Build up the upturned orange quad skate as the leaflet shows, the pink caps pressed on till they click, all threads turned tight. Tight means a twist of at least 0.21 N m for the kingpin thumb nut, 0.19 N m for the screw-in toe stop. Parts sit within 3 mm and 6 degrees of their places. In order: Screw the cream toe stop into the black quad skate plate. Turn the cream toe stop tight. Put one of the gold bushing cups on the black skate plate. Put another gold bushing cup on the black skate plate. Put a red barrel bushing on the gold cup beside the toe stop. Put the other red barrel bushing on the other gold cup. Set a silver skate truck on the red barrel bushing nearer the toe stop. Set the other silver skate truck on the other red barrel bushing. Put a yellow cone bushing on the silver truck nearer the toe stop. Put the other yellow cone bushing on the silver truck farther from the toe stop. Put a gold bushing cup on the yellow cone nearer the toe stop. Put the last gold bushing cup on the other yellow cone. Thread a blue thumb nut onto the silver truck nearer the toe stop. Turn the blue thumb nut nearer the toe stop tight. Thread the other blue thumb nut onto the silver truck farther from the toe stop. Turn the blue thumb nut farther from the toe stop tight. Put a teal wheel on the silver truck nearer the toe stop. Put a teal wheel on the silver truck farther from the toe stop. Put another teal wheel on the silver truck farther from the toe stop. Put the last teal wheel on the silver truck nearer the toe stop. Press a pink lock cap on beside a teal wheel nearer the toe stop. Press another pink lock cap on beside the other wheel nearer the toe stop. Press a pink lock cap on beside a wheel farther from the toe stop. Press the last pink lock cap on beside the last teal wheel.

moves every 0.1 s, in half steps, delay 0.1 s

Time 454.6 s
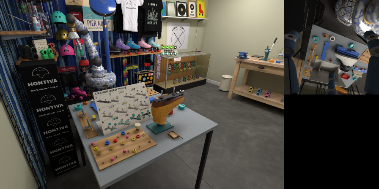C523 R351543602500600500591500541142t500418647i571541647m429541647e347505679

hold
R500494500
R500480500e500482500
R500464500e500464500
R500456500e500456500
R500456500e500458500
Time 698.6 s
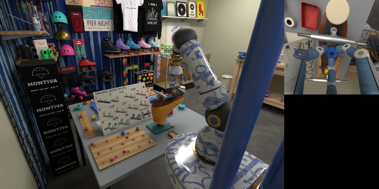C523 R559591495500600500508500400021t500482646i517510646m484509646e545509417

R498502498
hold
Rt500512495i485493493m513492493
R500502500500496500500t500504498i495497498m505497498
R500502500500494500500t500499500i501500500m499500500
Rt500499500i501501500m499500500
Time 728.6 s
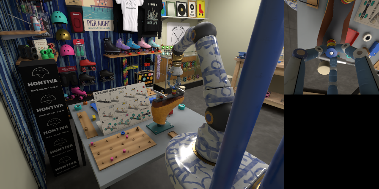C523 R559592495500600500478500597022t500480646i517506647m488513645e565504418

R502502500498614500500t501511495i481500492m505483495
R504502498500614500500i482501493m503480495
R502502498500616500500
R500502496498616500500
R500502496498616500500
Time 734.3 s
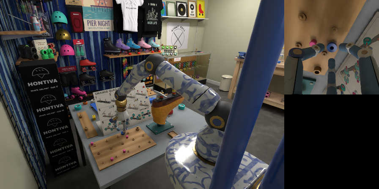C523 R470654457500600500459500591037t500474647i523513647m477513646e516537418

R500518500
R500510500
hold
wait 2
Rt500506500i495497500m504498500
hold
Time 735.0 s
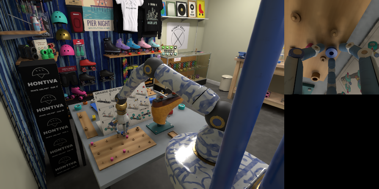C523 R470659457500600500459500591037t500474647i523513647m477513646e515540419

Rt500506500i495497500m504498500
Rt500506500i495497500m504497500
Rt500506500i495497500m504497500
Rt500501499i498499499m501500500
Rt500505497i494496496m506497497
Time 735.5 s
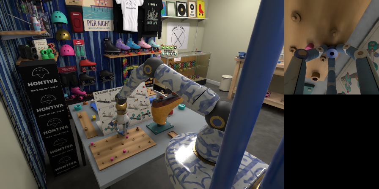C523 R470659457500600500459500591025t500481648i518510648m481511647e515540419

Rt500509495i489493493m511494494
Rt500512494i486491492m514492492
Rt500511495
R500490500
R500472500m513493494
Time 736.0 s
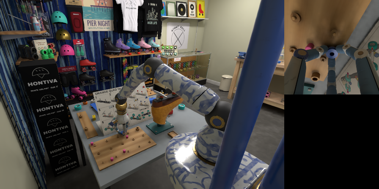C523 R470659457500600500459500591022t500482646i516510646m483510646e515540419

R504448502500496500500
R510424504500488500500
R520404507500478500500
R532392513500470500500
R547386521500462500500
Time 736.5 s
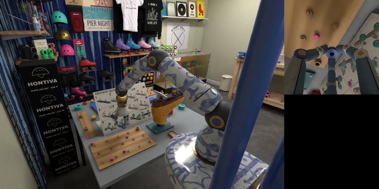C523 R472643458500600500451500587022t500482646i516510646m483510646e520528417

R557388524498456498500
R565394528498452498500
R571398530500448498500
R577402532500446500500
R581406533500444500500
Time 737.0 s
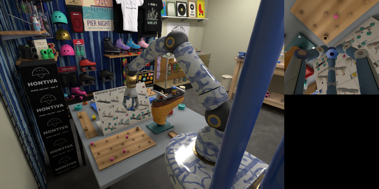C523 R488613464500600501420499560022t500482646i516510646m483510646e539511414

R585412535498442498500
R587414535498440498500
R591418537500436498500
R593422539500432498500
R595432539500430500500
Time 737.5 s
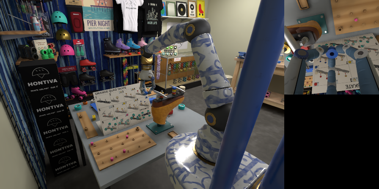C523 R511589472500600500400500509022t500482646i516510646m483510646e557500409

R597446539500426500500
R581474533500432498500
R553510520500450498500
R526524511500470500500
R510514504500486500500
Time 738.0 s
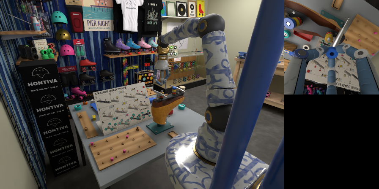C523 R534579480500600500413500450022t500482646i516510646m483510646e567498408

R502504500
hold
hold
R506514500
R512528500
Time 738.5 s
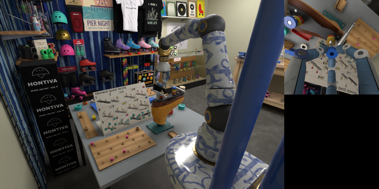C523 R535581480500600500417500445022t500482646i516510646m483510646e568498409

R508528500
R502520500
R498514500
R496510502
R496508502
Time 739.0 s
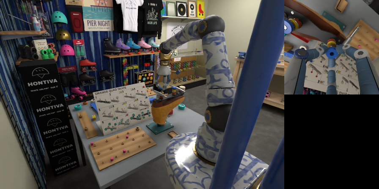C523 R536588480500600500417500445022t500482646i516510646m483510646e568499410

R498508502
R500506500
hold
hold
R500500500
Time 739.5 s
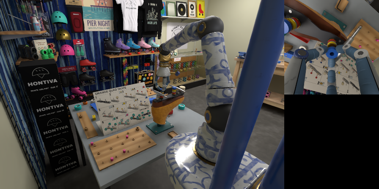C523 R536589480500600500417500445022t500482646i516510646m483510646e568500411

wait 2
R500506500500504500500t500512495i485490493m516491492
R500510500500506500500t500514493i483489490m518490490
Ri482489490
R502502500500508500500t500514493
R502502500500546500500m518489490
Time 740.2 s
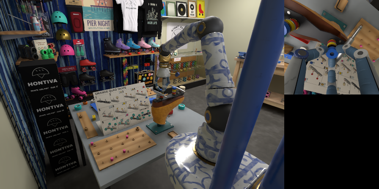C523 R536591480500600500415500447022t500483646i516509646m483510646e568500411

R500502498500588498500
R500502498500606498500
R502502498500610500500
R502502498500612500500
R500502498498612500500
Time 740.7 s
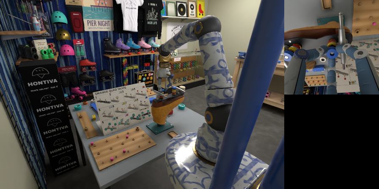C523 R536591480500600500402500518021t500483646i517509646m483511646e564499410

R500502498498610500500
R502502500500612500500
R500502500500610500500
R500502498500610500500
R500502500498612498500
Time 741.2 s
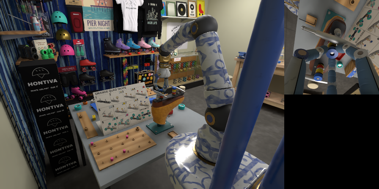C523 R535591480500600500465500594021t500483646i517509646m483511646e560499408

R500502500498612498500
R500502500500612500500
R502502498500610500500
R502502500500610500500i480491490m517488490
R500502500500612500500
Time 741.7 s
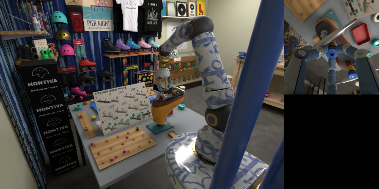C523 R535591480500600500562500578021t500483646i517509646m484511646e556499407

R500502500500612500500
R500504500498610498500
R500502500498610498500
R502502500500610500500
R502502498500610500500
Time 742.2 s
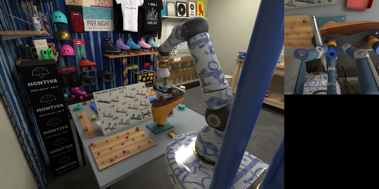C523 R535591480500600500599500486021t500482646i516509646m483510646e551500406

R500502500500610500500
R500504500500610500500
R500502498500604500500
R500502500498566500500
hold
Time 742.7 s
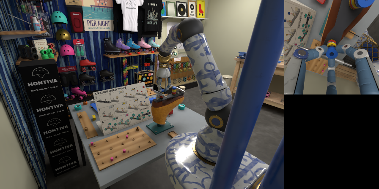C523 R535591481500600501541501409021t500482646i516509646m483509646e546501404

hold
hold
R500502498500498500500t500507497i490495496m509495496
R500502498500494500500t500500501i499500500m501500500
Rt500499500i501500500m499500500
R500502498500490500500t500499500i501501500m499501500
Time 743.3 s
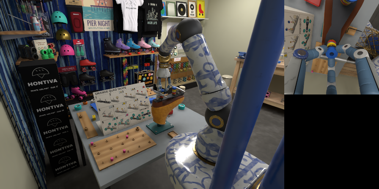C523 R536591481500600500533500406023t500481647i516510647m482510646e545501404

R500500498500452500500t500498499i502501500m499501500
R500496498500412500500t500498499m498502500
R502494500500392500500t500498499i502501499m497503500
R500496500500388500500m498502500
R500500500500388500500t500499500i502501500m500501500
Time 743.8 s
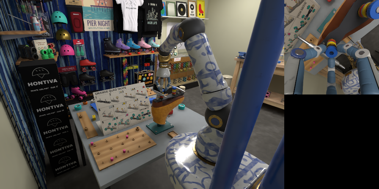C523 R536590480500600500578500437029t500478646i519511647m480511646e548500405

R500500500500388500500t500499501
R500498500500390502500t500499501m500500501
R500498500500388502500
R500500500500388500500t500499500
R500500500500388500500
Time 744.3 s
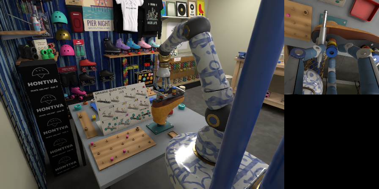C523 R536590480500600500593500537032t500476647i521512646m479512647e553499406

R500500500500388500500
R500500500500390500500
R500500500500390502500
R500500500500388502500
R502500500500388500500
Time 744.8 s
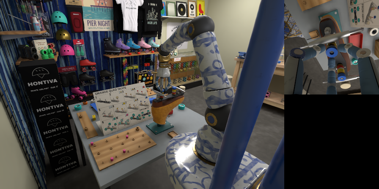C523 R535590480500600500515500599032t500476646i521512646m479512647e558499407

R500500500500388500500
R500498500500388500500
R502498500500388500500
R500500500500390500500
R500500500500390500500
